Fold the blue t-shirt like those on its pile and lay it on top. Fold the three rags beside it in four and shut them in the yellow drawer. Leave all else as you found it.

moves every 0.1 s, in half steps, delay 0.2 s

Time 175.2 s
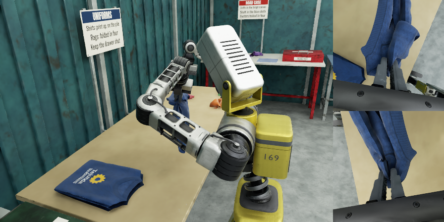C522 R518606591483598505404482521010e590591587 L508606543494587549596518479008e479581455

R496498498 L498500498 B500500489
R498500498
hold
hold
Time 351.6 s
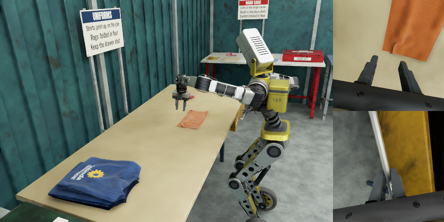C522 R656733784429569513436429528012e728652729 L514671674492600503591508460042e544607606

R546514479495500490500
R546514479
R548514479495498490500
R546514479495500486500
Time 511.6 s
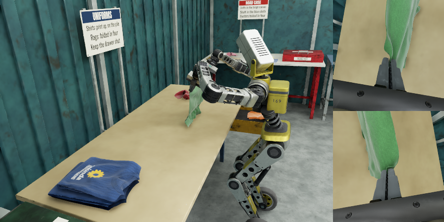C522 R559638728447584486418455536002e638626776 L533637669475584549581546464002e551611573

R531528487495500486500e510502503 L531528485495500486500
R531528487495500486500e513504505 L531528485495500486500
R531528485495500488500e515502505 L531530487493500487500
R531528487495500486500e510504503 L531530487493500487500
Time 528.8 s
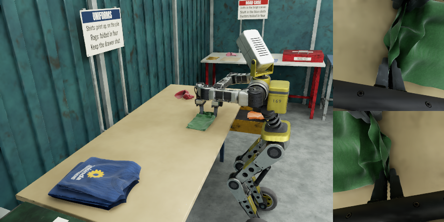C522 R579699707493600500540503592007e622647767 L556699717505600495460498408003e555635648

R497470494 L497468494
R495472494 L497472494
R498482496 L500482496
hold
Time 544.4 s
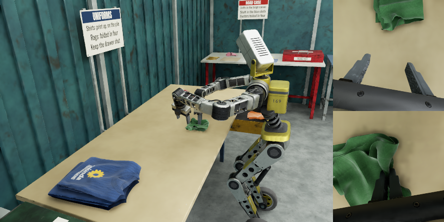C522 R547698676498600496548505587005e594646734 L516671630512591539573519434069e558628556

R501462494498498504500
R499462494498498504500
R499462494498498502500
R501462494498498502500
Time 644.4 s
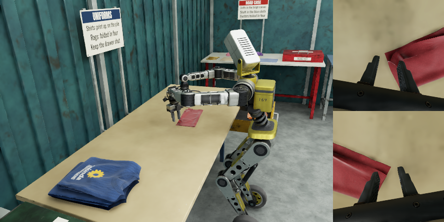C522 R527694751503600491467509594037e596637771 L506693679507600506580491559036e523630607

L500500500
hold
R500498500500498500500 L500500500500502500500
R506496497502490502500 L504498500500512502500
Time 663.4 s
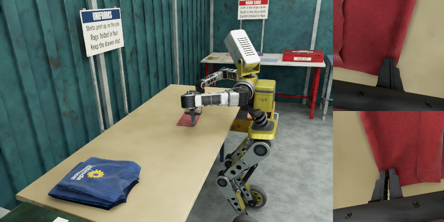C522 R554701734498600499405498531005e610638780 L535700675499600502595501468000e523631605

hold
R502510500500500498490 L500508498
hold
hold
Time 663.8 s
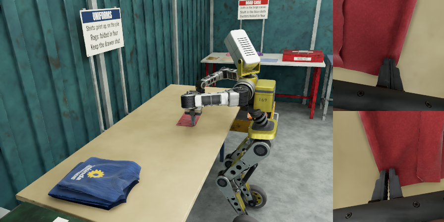C522 R554701734498600499405498531002e611638780 L535700675499600502595501468000e523631605

L500510500
hold
hold
hold
hold
L500508498
hold
hold
L500510500
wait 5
L500508498
hold
hold
L500510500
hold
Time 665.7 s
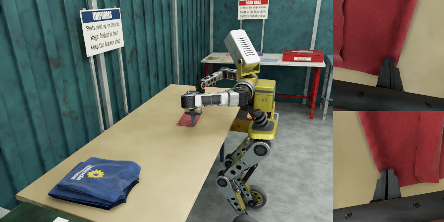C522 R554701734498600499405498531002e610638780 L535700675499600502595501468000e523631605

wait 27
L500500498500500498506
L500494498500500498508
L500486500
L498482500500500500536
L494488497
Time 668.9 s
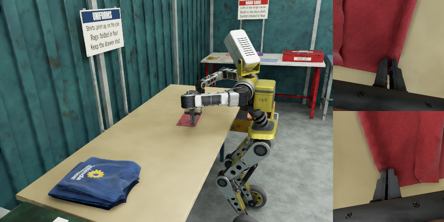C522 R554701734498600499405499531002e610638780 L535699675500600502595500468006e523630604

L489496495500500498500
L492506497
L496514498
L498512500
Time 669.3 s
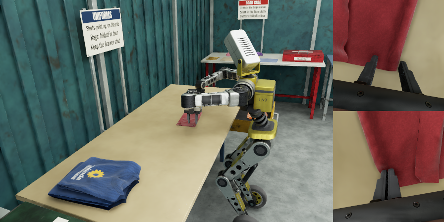C522 R554701734498600499405499531002e610638780 L534698674501600502595500468042e523630603

hold
hold
L500502500
L500506500
L500510500
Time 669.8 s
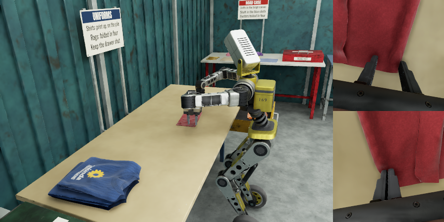C522 R554701734498600499405499531002e610638780 L534699674501600502595500468042e523630603

L500510500
L500510502
L500512500
L500512500500500498500
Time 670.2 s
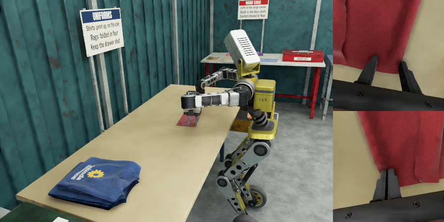C522 R554701734498600499405498531002e610638780 L534700674500600502595500468042e523631603

hold
hold
L500510500
hold
hold
L500510500500500498497
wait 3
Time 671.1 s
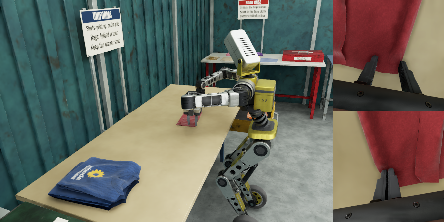C522 R554701734498600499405498531002e610638780 L534700674500600502595501468039e523631603

L502510500500500498497
hold
L502510500500500496496
hold
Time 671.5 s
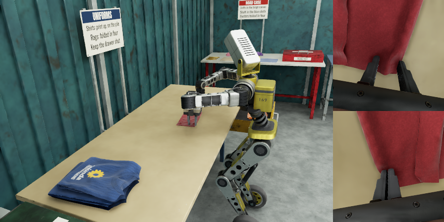C522 R554701734498600499405498531002e610638780 L533700674500600502595501469036e523631603

L502512498500500498497
hold
L502510498500500498497
hold
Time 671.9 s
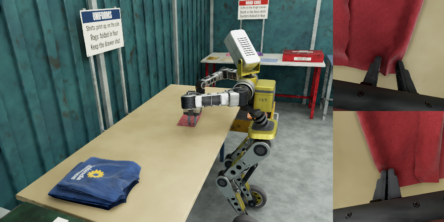C522 R554701734498600499405498531002e610638780 L533700674500600502595501468030e523631603

L502510498498500498496
hold
L502512498500500496497
hold
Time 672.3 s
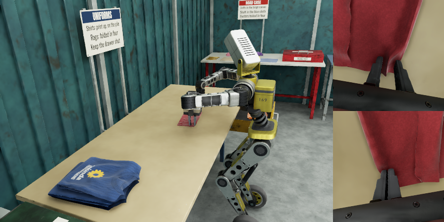C522 R554701734498600499405498531002e610638780 L534700674500600502595501468023e523631603

L502510498500500498496
L502512498
L502512498498500498497
hold
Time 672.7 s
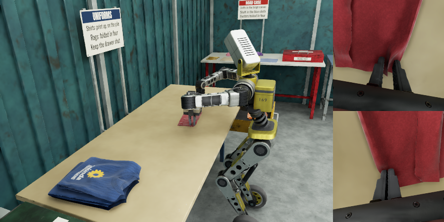C522 R554701734498600499405498531002e610638780 L534700674500600502595500468017e523631603

L502510498500500498496
hold
L502512498500500498497
hold
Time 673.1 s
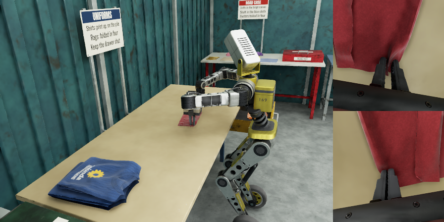C522 R554701734498600499405498531002e610638780 L534700674500600502595501468011e523631603

L502510498498500498495
hold
hold
hold
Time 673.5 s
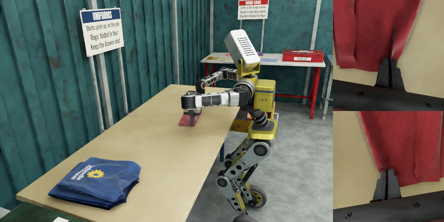C522 R554701734498600499405498531002e610638780 L534700674500600502595500468002e523631603

hold
L502512498500500498490
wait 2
R500492502498500500500 L496494500502502500500
R498474504496502502500 L492476501504502500500
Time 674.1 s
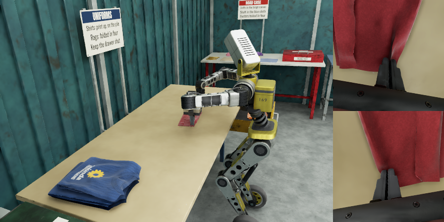C522 R554701734498600499405498531002e610638780 L534700674500600502595500468002e523631603

R494460505496504504500 L488462503506502501500
R494456503496504504500 L488456505506504501500
R488452505497502506500 L483454508506504503500
R485452508497502506500 L477452508506504503500
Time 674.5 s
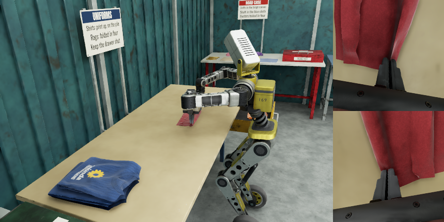C522 R554695734496600497406497533002e612636781 L532695675500600505594502467002e523629601

R481452508497502508500 L475452511507504505500
R481452508499502508500 L477452510509502505500
R481452510499502508500 L477452510509502505500
R479452508497502508500 L477452510509502505500e504478496
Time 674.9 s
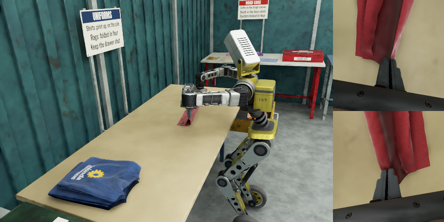C522 R550684736490599494407493535002e613632782 L527684677497599510593506464002e524625599

R479452508497502508500 L475452511509504505500e504478496
R481452508497502508500 L475454511509504505500e504480496
R483456508499502508500 L477456508507502505500
R483460508501502508500 L479458510505502506500
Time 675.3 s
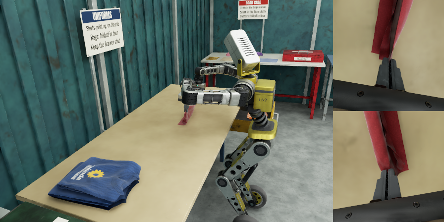C522 R546673738484598493408488537002e614629782 L522674679494598517592512463002e525620598

R483460508501502508500 L481460510505502506500
R483460508501502508500 L481462508505502506500
R483460508501502508500 L479460508505502506500
R483462508501502508500e500480498 L479460508505502508500
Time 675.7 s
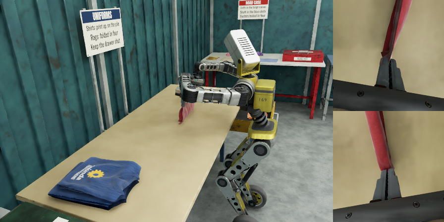C522 R542664739478597493409482538002e613626782 L518665681491597521591517462002e525617598

R483460508501502508500 L481462510505504508500
R485462508501500506500 L481464508505502506500
R490478505500500504500 L488476505
L496492502502500502500
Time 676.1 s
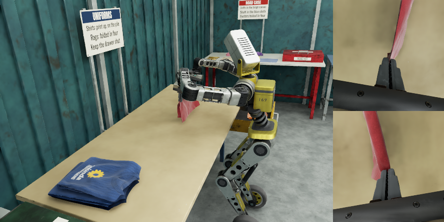C522 R539656741473596493411477539002e613622781 L513656683487596524589522461002e525615599

hold
R500500500
hold
hold
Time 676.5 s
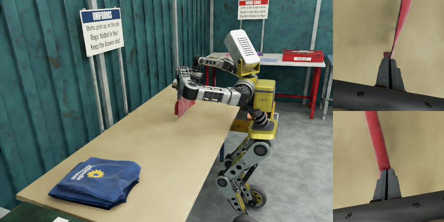C522 R538654741472596494411476539002e613621781 L512654684486596526589524461002e525614599

hold
hold
hold
hold
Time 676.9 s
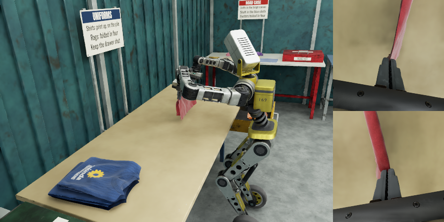C522 R538654741472596494411476539002e613621781 L512654684486596526589523461002e525614599

hold
hold
hold
hold
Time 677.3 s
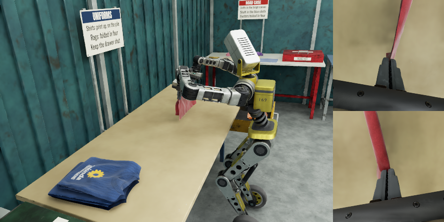C522 R538654741472596493411476539002e613621781 L512654683486596526589523461002e525614599

hold
hold
hold
hold
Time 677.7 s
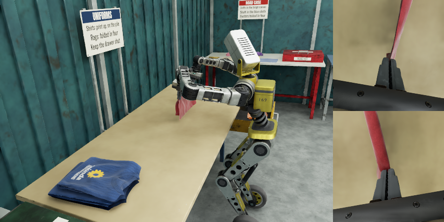C522 R538654741472596493411476539002e612621781 L512654683486596526589523461002e525614599

hold
hold
hold
hold
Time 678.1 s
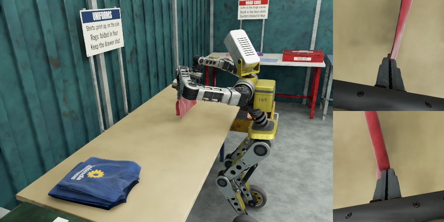C522 R538654741472596493411476539002e612621781 L512654684486596526589523461002e525614599

hold
hold
R498502500 L498502500
R492512503 L492512503
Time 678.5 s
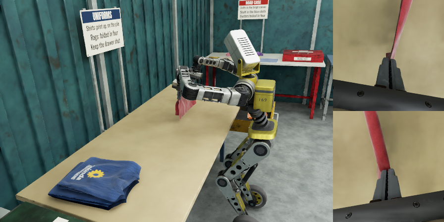C522 R538654741472596493411476539002e613621781 L512654684486596526589523461002e525614599

R486522503 L486522505
R484528506 L485528508498502502500
R488528505500502502500 L489528507
R502524500 L502524500e500504496
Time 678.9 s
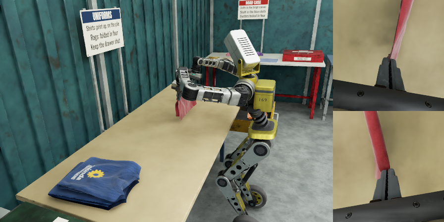C522 R536657742472596493411477539002e611623781 L510657684486596525589523461002e525616600

R517520492 L517520492e502502484
R523518490 L523518488
R525520489 L525520489
R527520489 L527520487
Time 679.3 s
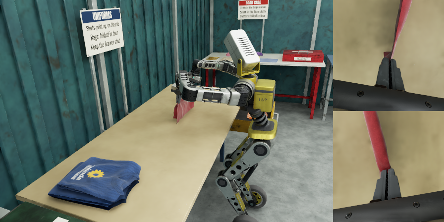C522 R537662741471595494411476540002e613625782 L512662684485596525589524460002e525617598

R529520487500500498500 L529520487500500498500
R531520487500500496500 L531520487498500498500
R531522487 L529520487498500498500
R531520487500500498500 L529520487498500498500
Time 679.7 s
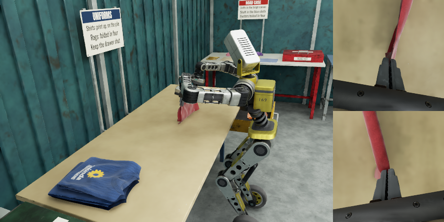C522 R543666739472596494411477540002e617627783 L518667681486596525589523460002e525619595

R529520487500500498500 L531520487498500498500
R529522487500500496500e510500503 L531522487498500498500
R529522487 L529522487498500498500
R529524487502500498500 L527524487498500498500
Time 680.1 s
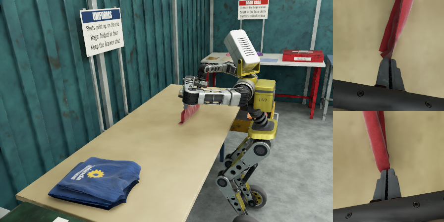C522 R550671736474596493411478540002e620629784 L524671678487596523589522460002e525621594

R527528489502500496500 L527528487498500496500
R525530489 L525530489496498496500
R525530489502500496500 L525530489
R525528489502500496500 L525530489496500498500
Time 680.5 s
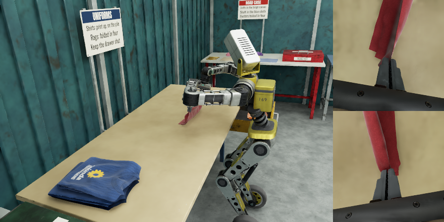C522 R556677733476597494410480540002e622630785 L530677676489597521590519460002e525623593

R523530490499502494500 L525530487496500498500e500502500
R523530490500502496500 L525528489496500498500e498506502
R525530489502500496500 L525528489498500496500e500508502
R523528490502500496500 L521528490496500496500e498508502
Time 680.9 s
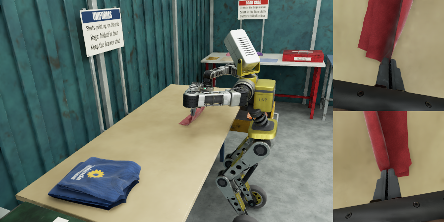C522 R561683731480598494410484540002e623633785 L535684673490598518590517460002e525625593

R519528492501500494500 L519528490496500496500e499514506
R517524492501500494500 L517526492496500496500
R517526492501500494500 L517528492496500496500
R517528492 L517526492496500498500
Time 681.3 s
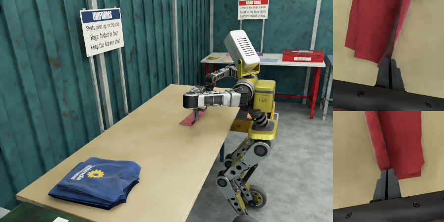C522 R565689729483598495409486540002e623635785 L540689671492599515591513460002e525627594

R517528492500500496500 L519526492496500498500
R517528492501500494500 L517528492494500497500
R515526492501502494500 L515528492494500497500
R510518497502502496500 L510518495
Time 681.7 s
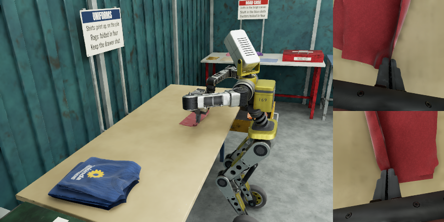C522 R569695727487599496409489540002e622638785 L544695669494599512591511459002e524630596

hold
L500500500
hold
hold
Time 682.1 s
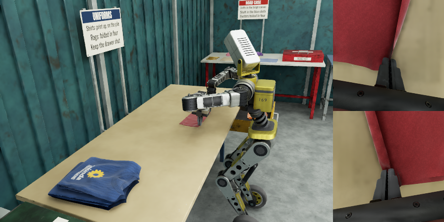C522 R571698726489599497409491541002e622639785 L546698669495599510591509459002e524631596

hold
R508500497500500498500 L504500500498500498500
R514500495 L508498497
R516500494502500496500e498490502 L510498497498500498500
R518500494e498492500 L510498497498498498500
R517498492500498496500 L510498497496498496500
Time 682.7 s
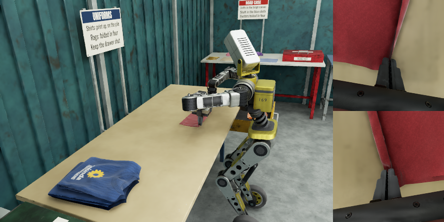C522 R573698726491600497409493541002e622638785 L547698668496600509591507459002e524631597

R515498492500498496500 L510498497
R510498497 L506498499
hold
R500500500 L500500500
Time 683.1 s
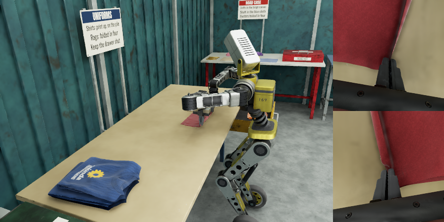C522 R576698724493600497408495540002e622638785 L549698668497600507592505460002e524631598

hold
R500502500500502500511 L500502500500500500511
R506502497 L506502497
R510504495500502500507 L512504495500502500515
R512504495 L511504493
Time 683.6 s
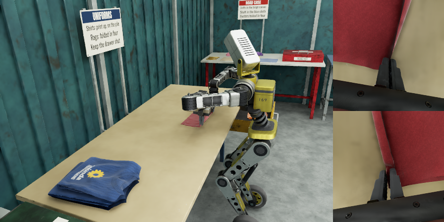C522 R576698724493600497409495540013e622638785 L549698668497600507592505460013e524631598

R512504495 L511504493
R515502492 L515502492
R521500490 L519500492
R523500490 L521500490
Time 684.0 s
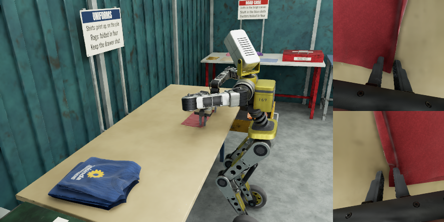C522 R579699723493600497409495541020e622639785 L551698666497600507591505459020e524632598

R521498492500500498503 L521498490500500498503
R514488495498500496500 L513488493500500496500
R506478497494500497504 L506478497501500494500
R502474500492500497500 L502474498501500492500
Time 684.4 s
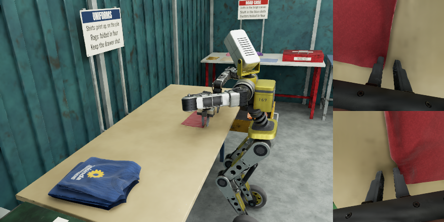C522 R584698721494600497409496541023e623639785 L556698664498600507591505459023e524632597

R500474500494500497503 L500472498501500492504
R494474505 L492474499502500496500
R489476509498500500503 L484476500502500500503
R487476511498498502500 L482478502502500502500e503480488
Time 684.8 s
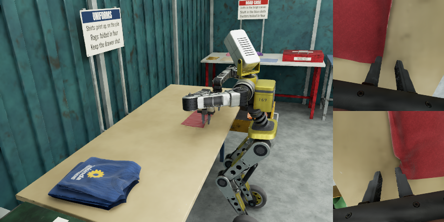C522 R584692721496600493409499541027e625636786 L556692664503600508591500459027e525629594

R487476511500498504504 L482478502502500502504
R485478512 L482478500502500502500
R485478512500502502503 L482478500502500502503
R487478511500500502500 L480476502
